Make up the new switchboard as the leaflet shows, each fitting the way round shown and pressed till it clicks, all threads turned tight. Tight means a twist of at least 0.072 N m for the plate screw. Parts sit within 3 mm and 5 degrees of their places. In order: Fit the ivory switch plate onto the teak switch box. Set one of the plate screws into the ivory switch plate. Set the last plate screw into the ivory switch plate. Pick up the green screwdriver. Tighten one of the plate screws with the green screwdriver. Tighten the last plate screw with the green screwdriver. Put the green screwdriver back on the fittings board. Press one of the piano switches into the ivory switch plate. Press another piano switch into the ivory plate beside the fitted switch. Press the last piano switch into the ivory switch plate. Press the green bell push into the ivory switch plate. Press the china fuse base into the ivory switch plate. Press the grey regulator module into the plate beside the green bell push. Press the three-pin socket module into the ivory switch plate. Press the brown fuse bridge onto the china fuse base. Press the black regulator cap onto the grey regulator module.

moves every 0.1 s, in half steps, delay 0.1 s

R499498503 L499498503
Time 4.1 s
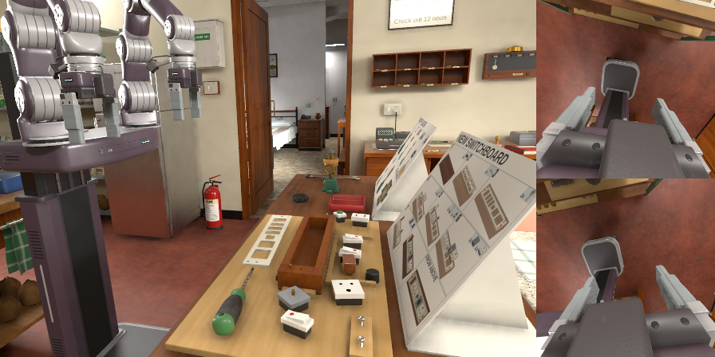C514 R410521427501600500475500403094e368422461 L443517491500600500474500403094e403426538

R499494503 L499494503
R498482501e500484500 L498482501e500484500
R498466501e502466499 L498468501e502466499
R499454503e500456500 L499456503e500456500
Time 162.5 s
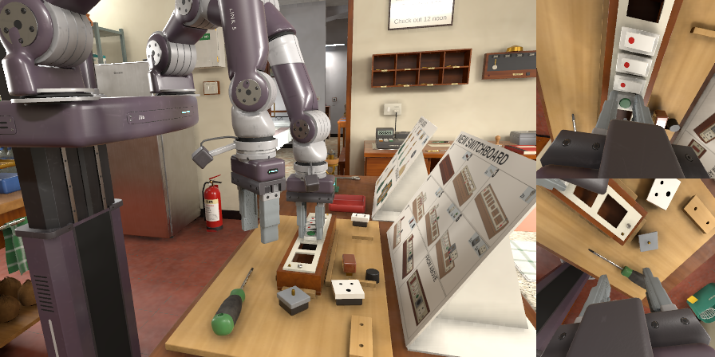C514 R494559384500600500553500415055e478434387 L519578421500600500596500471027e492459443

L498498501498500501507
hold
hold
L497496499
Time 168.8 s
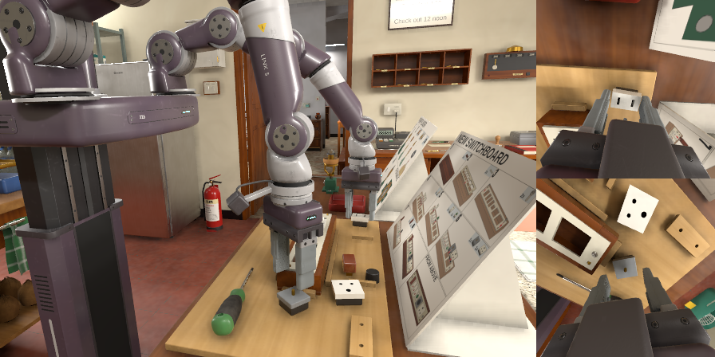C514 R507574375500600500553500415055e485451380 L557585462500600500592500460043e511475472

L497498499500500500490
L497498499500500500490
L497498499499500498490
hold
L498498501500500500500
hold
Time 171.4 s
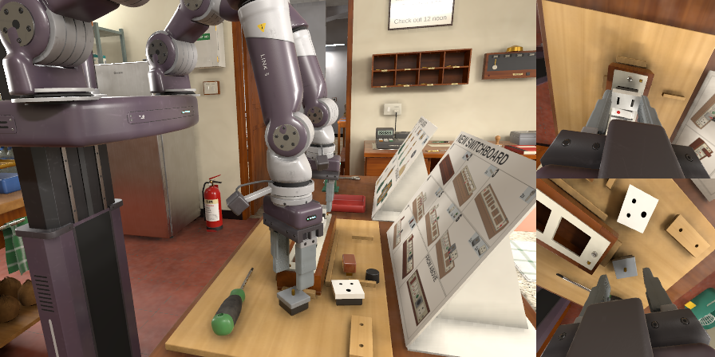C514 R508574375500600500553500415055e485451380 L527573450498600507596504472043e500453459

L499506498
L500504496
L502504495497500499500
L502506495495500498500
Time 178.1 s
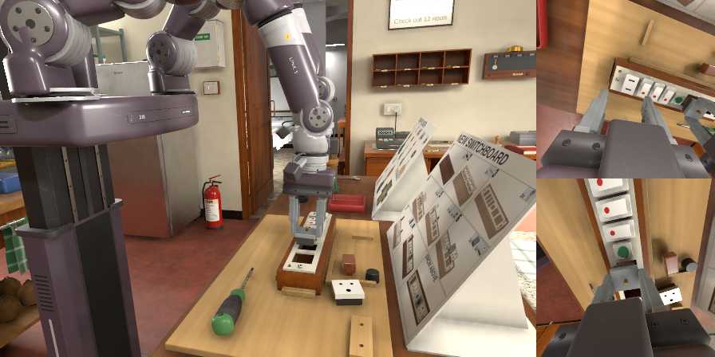C514 R517571412495600497596504471041e487453408 L528560451500600500485500401055e497441464

R502506499
R501504502
R501502502
R502502503501498497500
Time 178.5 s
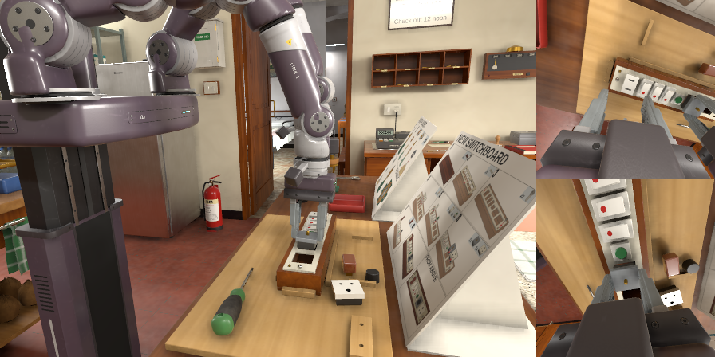C514 R518573411495600497596504471041e487455408 L528560451500600500485500401055e496441464

R501502502
R498504501503500494500
R496506500507500492500
R496502500503500494500
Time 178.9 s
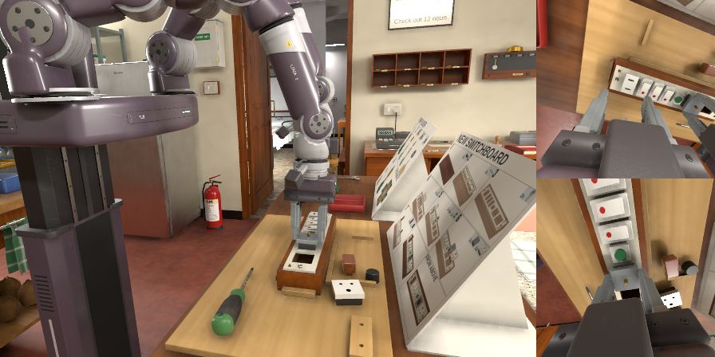C514 R518574412498600499596501472041e487455407 L528560451500600500485500401055e496441464

R497498499
R497498499500500500500
hold
hold
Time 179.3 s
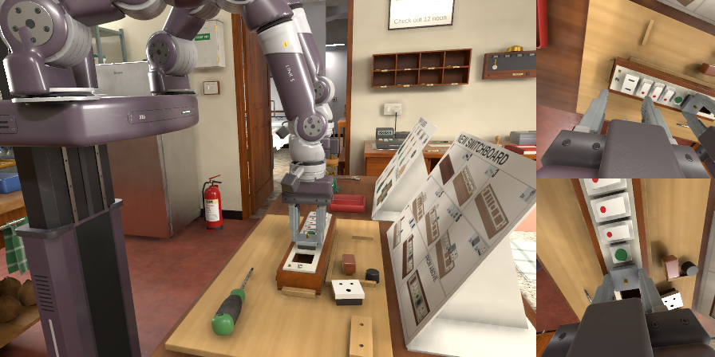C514 R518574412500600500596500472041e487455407 L528560451500600500485500401055e497441464

hold
hold
R497512499
R498524501
R498524501
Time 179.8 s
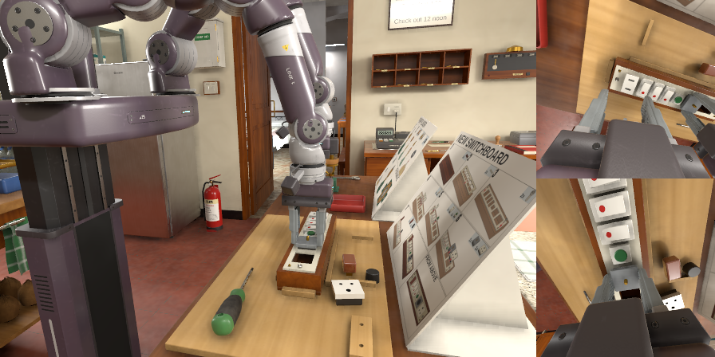C514 R518576411500600500596500472041e488457407 L528560451500600500485500401055e496441464

R498522501
R497524499
R497522499
R497512499
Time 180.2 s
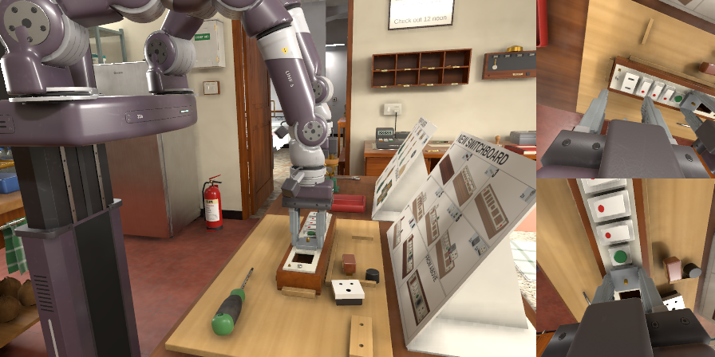C514 R518576411500600500596500472041e488457407 L528560451500600500485500401055e497441464

R497504499
R496502500
hold
hold
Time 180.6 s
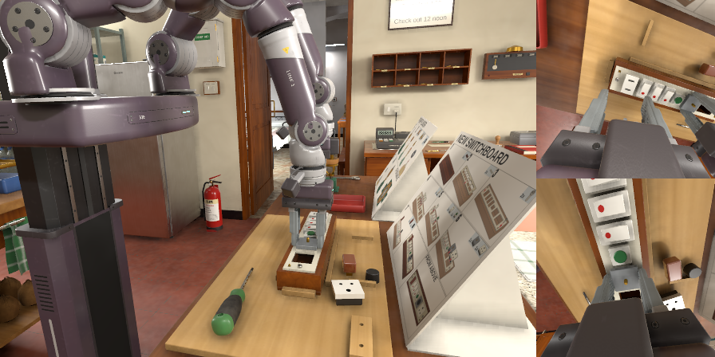C514 R518576411500600500596500472041e488457407 L528561451500600500485500401055e497441464

hold
R498502501500500500512
hold
hold
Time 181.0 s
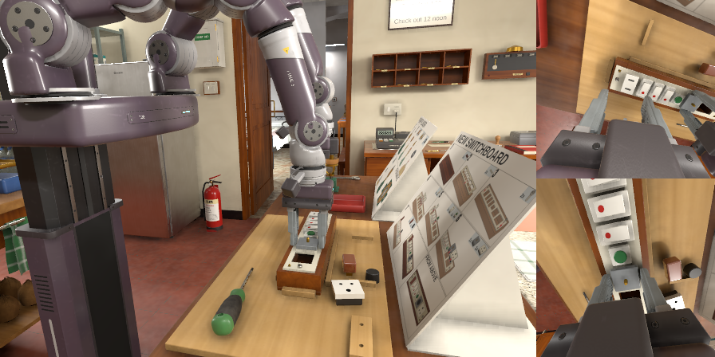C514 R518577412500600500596500472053e488457407 L528560451500600500485500401055e497441464

R497498499
R497494499
R499478498502502499500
R500462491500510500500
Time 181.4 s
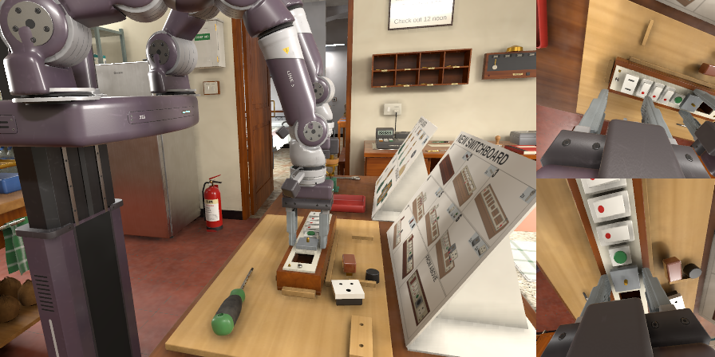C514 R518575411500600500596500471053e487455407 L528560451500600500485500401055e496441464

R513464465500540500500
R524474441500572500503
R531486425500588500500
R532496422498590501500
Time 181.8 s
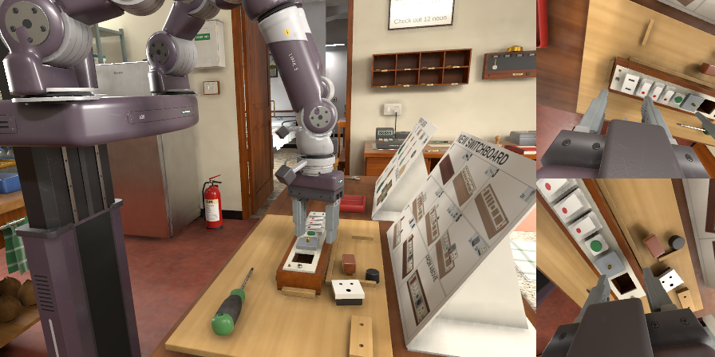C514 R523569400500600501573500432056e487452399 L528560451500600500485500401055e497441464

R530500423498590501500
R529500426499590498500
R527508434499580498500
R520518445497566499503
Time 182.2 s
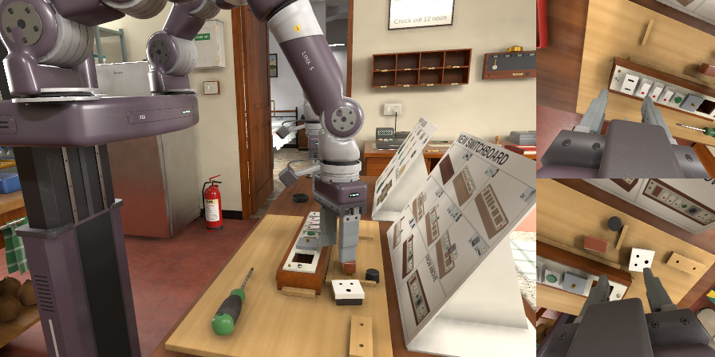C514 R529570384500600501516501401056e489457388 L528560451500600500485500401055e496441464

R511526466497540499500
R505528488499516498500
R499518498
hold
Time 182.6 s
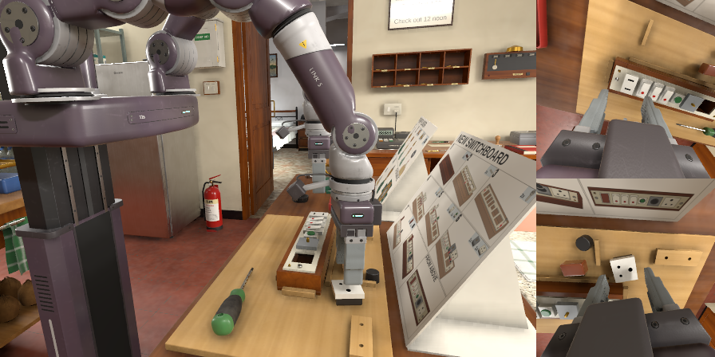C514 R531576380500600500497500400059e489463385 L528560451500600500485500401055e496441464

hold
hold
hold
hold
R499514503
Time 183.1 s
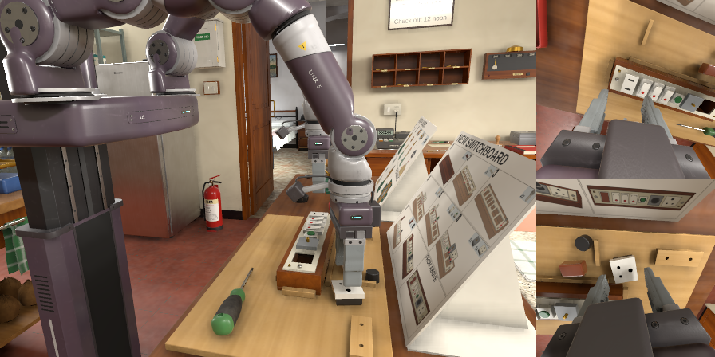C514 R531576380500600500497500400059e489463385 L528560451500600500485500401055e496441464

R498530504
R498534504
R499528503
R498516501
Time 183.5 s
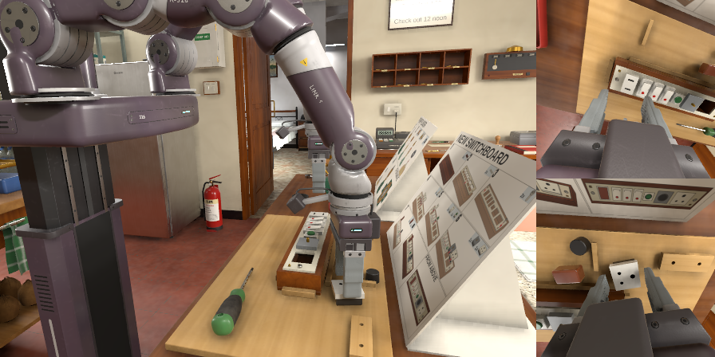C514 R531582380500600500497500400059e490469386 L528560451500600500485500401055e496441464

hold
hold
R497498499500500500460
R498498501500500500460
R498498501500500500460
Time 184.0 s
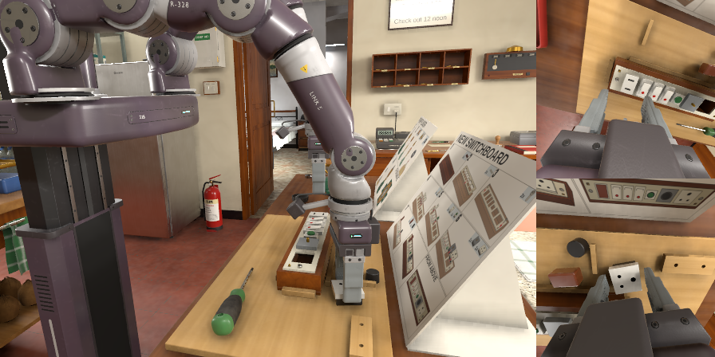C514 R531583380500600500497500400050e490470386 L528560451500600500485500401055e496441464

R498498501500500500490
R497498499500500500490
R497498499500500500490
hold
R498498501
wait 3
R498474501
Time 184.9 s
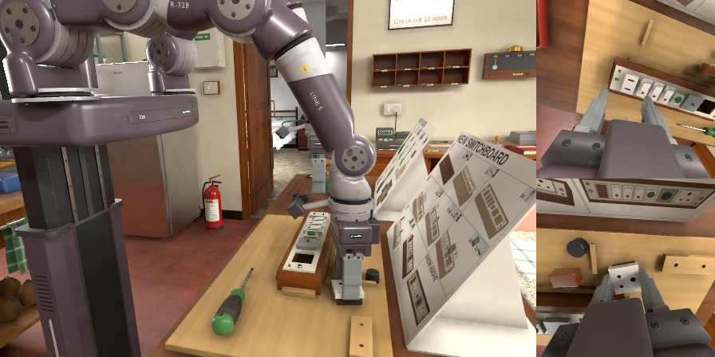C514 R531583380500600500497500400043e490470386 L528560451500600500485500401055e496441464

R497446502500496500500
R488422511500478500500
R478414522499456503500
R465436536500428504500
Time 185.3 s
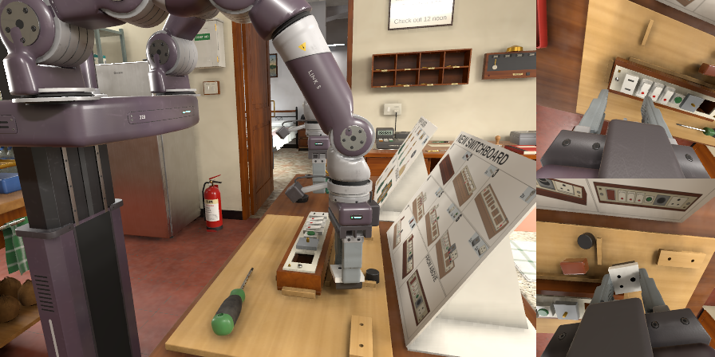C514 R530571382501600500509500400043e488455387 L528561451500600500485500401055e496441464

R455468546501408506500
R451486551501398506500
R451494551501398506500
R453502547501408506500
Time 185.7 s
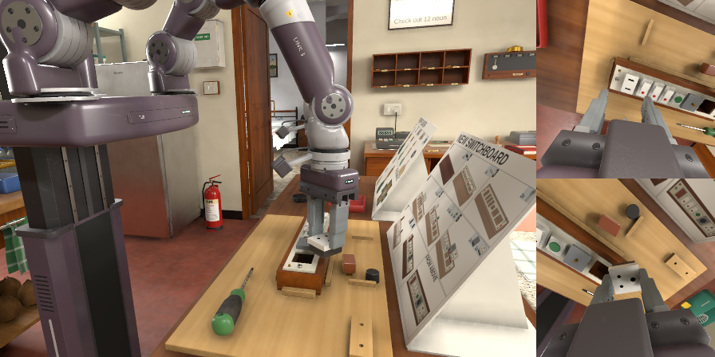C514 R521564392497600499570501429043e486447395 L528560451500600500485500401055e496441464

R461512541503420505500
R473524525502448503500
R485532511501478502500
R495522503
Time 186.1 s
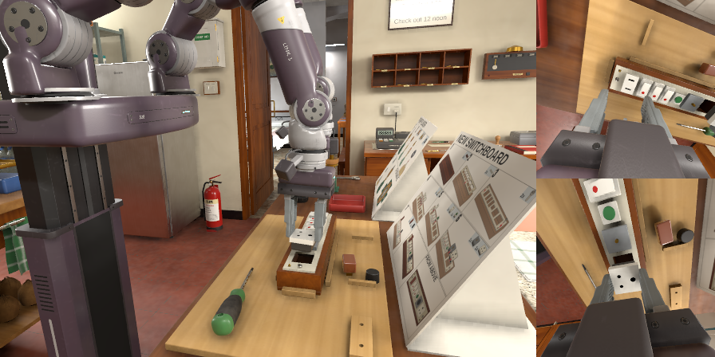C514 R514568399495600498595504471043e486450399 L528560451500600500485500401055e496441464

hold
hold
hold
hold
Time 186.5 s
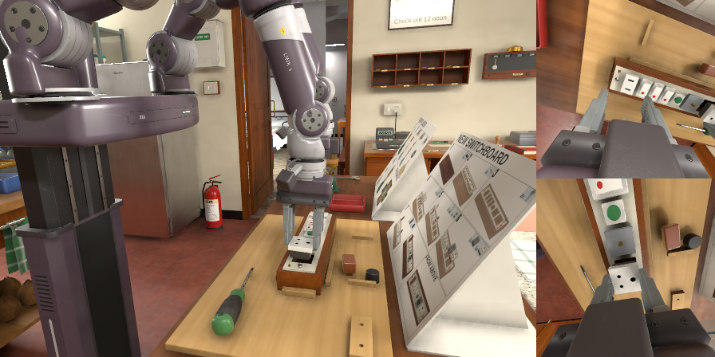C514 R514570399495600498596504471043e486451399 L528560451500600500485500401055e496441464

R500504500499498498500
R500508500
R498508501
R498506501
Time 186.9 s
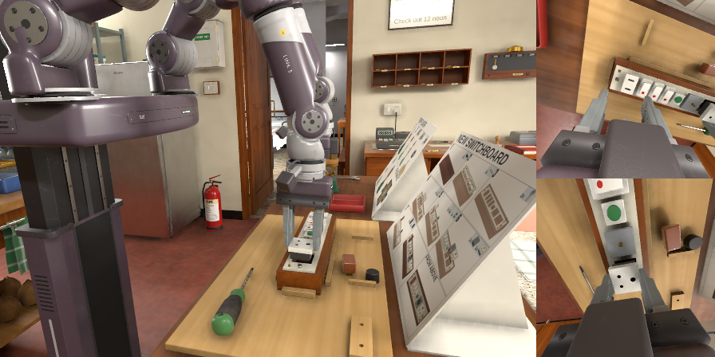C514 R514572399496600497596504472043e486452399 L528560451500600500485500401055e496441464

R501504502
R503502501
R503504501
R501502502501500497500
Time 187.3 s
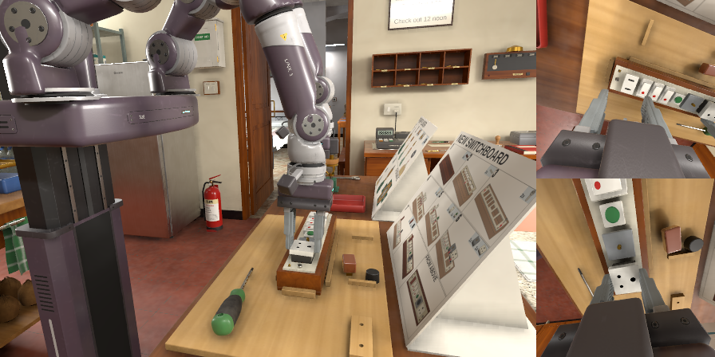C514 R514573399496600497596504472043e487453399 L528560451500600500485500401055e496441464

R498504501503500494500
R496504500504500491500
R496502500503500494500
hold
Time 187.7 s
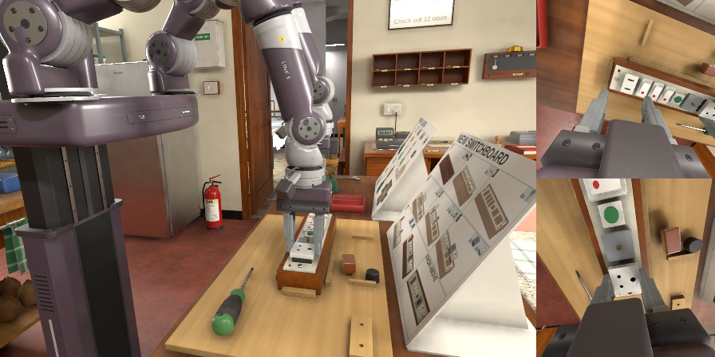C514 R514574399499600499596500472043e487453399 L528560451500600500485500401055e496441464

hold
R497512499
R497524499
R498524501
